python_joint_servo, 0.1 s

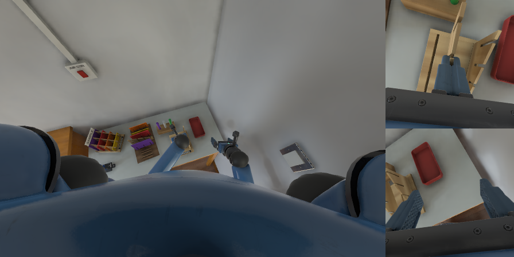R joints -11 -33 131 4 -55 -172, 376 -143 203, 66 19 -73, 10 -98 -16, 94. L joints -31 -13 107 -26 -79 -120, 412 127 114, 44 23 -87, 46 -89 0, 4. Torso joints 819. Base. Camera 92 4 924, 44 3 -90, 7 -100 0
right.servo_j([-0.196, -0.579, 2.286, 0.071, -0.953, -3.006])
right.gripper.move(0.094)
left.servo_j([-0.541, -0.229, 1.871, -0.449, -1.378, -2.091])
left.gripper.move(0.004)
torso.move(0.819)
base.move(0.000, 0.000, 0.000)

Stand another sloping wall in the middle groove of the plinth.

right.servo_j([-0.197, -0.579, 2.286, 0.071, -0.953, -3.005])
left.servo_j([-0.548, -0.221, 1.800, -0.437, -1.292, -2.117])
left.gripper.move(0.000)
